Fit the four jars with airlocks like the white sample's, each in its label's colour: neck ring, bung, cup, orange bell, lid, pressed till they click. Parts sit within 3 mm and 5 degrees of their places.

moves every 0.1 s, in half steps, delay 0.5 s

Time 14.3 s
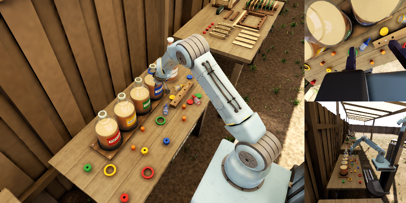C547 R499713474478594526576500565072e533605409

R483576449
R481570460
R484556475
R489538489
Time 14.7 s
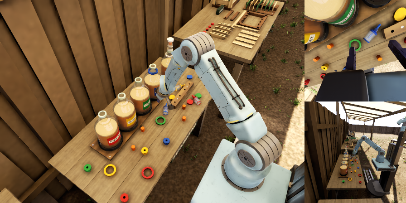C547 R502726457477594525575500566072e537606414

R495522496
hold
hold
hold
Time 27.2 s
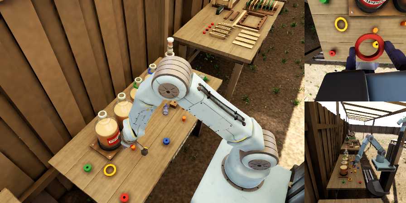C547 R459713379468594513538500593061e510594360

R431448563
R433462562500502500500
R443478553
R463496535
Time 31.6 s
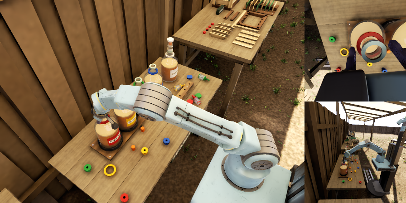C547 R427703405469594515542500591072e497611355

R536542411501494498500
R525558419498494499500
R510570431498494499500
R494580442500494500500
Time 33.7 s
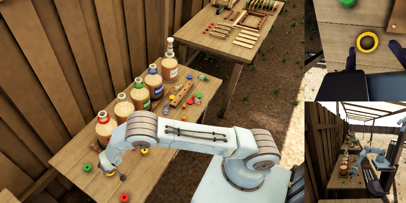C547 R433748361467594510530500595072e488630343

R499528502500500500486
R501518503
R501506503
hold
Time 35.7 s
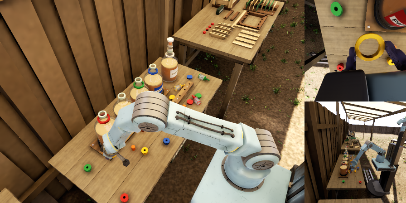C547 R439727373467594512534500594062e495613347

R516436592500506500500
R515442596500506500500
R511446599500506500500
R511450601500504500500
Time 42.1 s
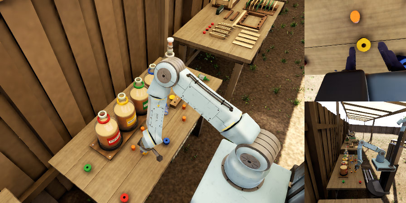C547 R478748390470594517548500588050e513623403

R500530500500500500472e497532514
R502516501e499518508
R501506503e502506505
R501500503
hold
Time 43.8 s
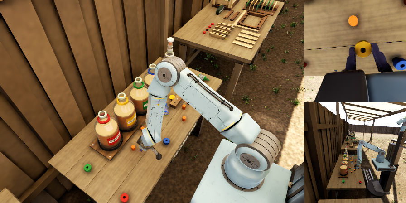C547 R477746393470594517549500587035e514621403

R469422548500506500500
R468418554500506500500e489478429
R465414562502506501500e495486453
R465418568500506500500
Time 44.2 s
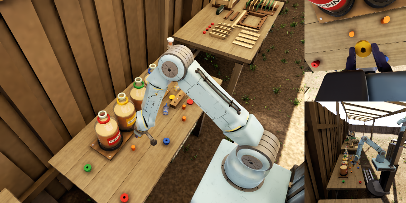C547 R471726403471594518552500586035e516602389

R459424568500506500500
R459430574500506500500
R459442574500506500500
R458454576
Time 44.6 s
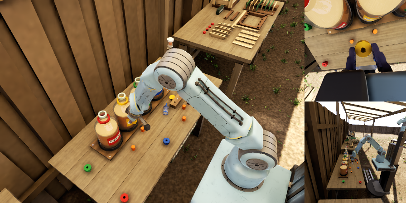C547 R465708413472594518555500583035e513594370

R465476562
R479496539499502502500
R489506517
hold
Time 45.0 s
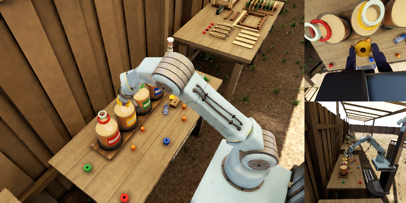C547 R456691428473594520559500581035e511595366

hold
hold
hold
R500508500
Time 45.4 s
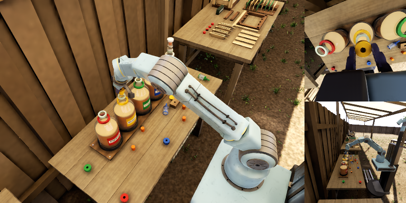C547 R449685441473594520561500580035e508601373

R502516501
R502522501
R500524500
R500526500
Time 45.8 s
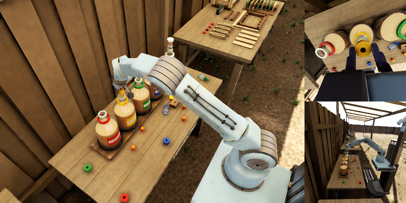C547 R449686441473594520561500579035e508602373

R502528501
R502526501
R500526500
R500528500
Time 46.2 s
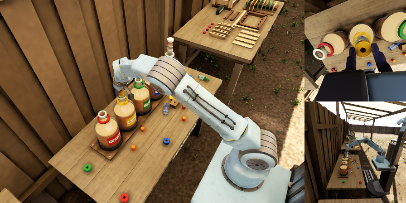C547 R449689442473594520561501579035e507603374

R501538498
R501540498
R501540498
hold
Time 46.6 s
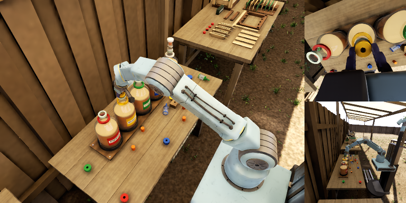C547 R449694442472594520561501579035e506605375

hold
R501520498
R501506498e495504496
R501502498e495504496
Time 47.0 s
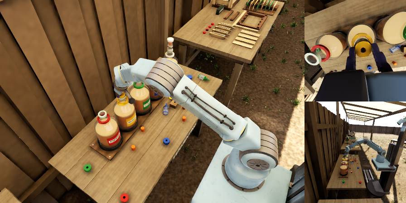C547 R449695442472593523560499580035e506606375

R501502498496502499515e497504501
R501500498
R500500500498500499500
hold
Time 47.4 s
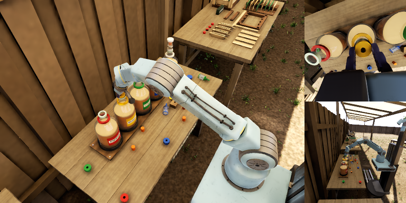C547 R449695442472593522560499580035e506606375

R500498500
R500498496
R499496491
R503490486
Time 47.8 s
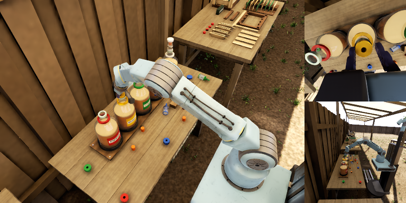C547 R449695441473594521561500579049e505606374

R513484477
R520488454
R525500430
R524512409
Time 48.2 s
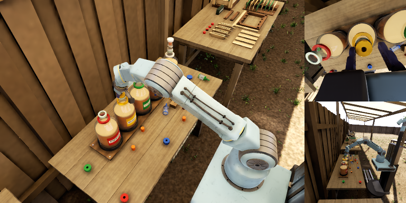C547 R449694441473594521561500580050e506606374

R522520399
R519526396500496500500
R516532397500492500500
R515536399501486498500
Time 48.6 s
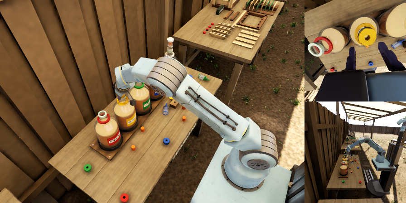C547 R452692434473594521561500579050e507601370

R512540397499482497500
R508542400498478499500
R508544400500478500500
R507546400500478500500
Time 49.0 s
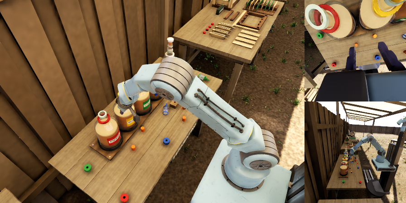C547 R457697412472594521559500581050e511593359

R504548401500476500500
R503552405500476500500
R503554405500476500500
R500554406500476500500
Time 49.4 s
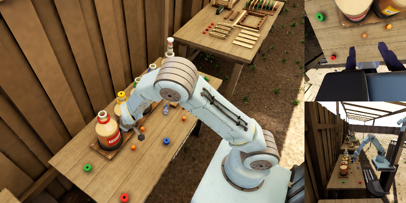C547 R459706390470594516547500588050e512590355

R497558407498478499500e465544502
R495558408498482499500
R494562410500484500500
R494562414500488500500
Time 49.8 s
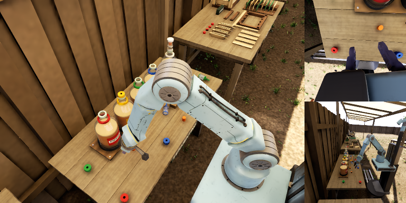C547 R460716369468594511532499595050e510593356

R493564418
R490564425
R491556439
R495540464
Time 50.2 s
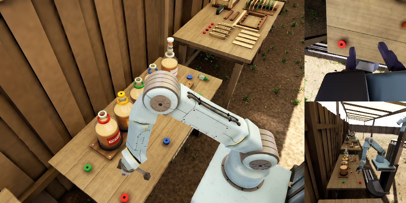C547 R460729348467594506517500599050e503602355

R498526484e487530499
R500514496
hold
R501500498
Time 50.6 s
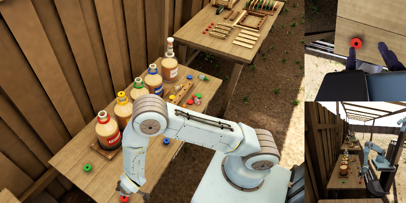C547 R458743331467594504513500599050e494615346

hold
R500504500
R498516499
R499528497
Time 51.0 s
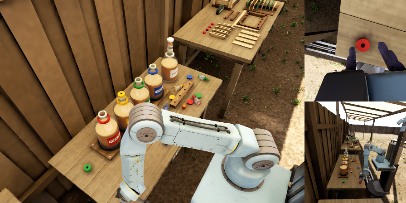C547 R458748328467594504513500599050e491621343

R501534498
R500530500499498502472
R499518502
R500506504
hold
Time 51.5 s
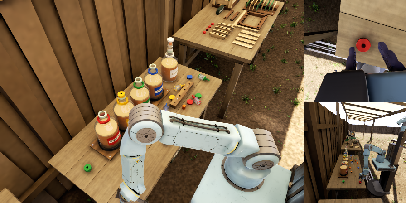C547 R458749328467594504513500599050e491623343

hold
R500500500
R500498500
R499484502
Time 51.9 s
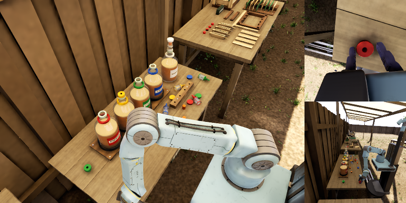C547 R457755328466594504512500599042e488629345

R500466506
R499446519502502501500
R497432535
R491420550501502498500
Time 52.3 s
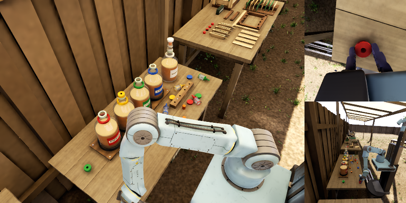C547 R458755328466594504512500599035e488629346

R490418560499504497500
R486420563500504500500
R484422569500504500500
R482428570500504500500
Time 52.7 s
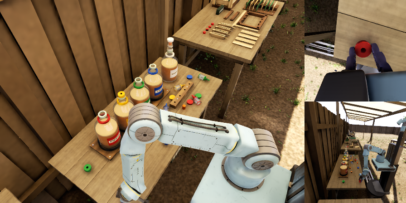C547 R457749330466594504513500599035e491622345

R478430573500504500500
R478430575500504500500
R475434576500504500500
R474438578500504500500
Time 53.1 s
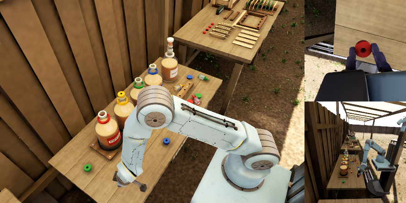C547 R455731342466594505515500599035e499606347

R471438581500504500500
R471442581500504500500e504494500
R468444582500504500500e500500506
R466446583500504500500
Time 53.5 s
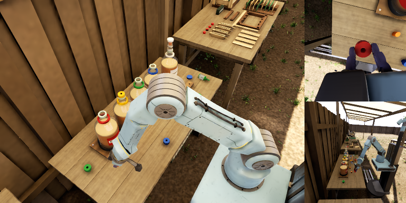C547 R451715358466594506518500598035e507596346

R464450587502504501500
R463456584502504501500
R461460584500504500500
R462464582
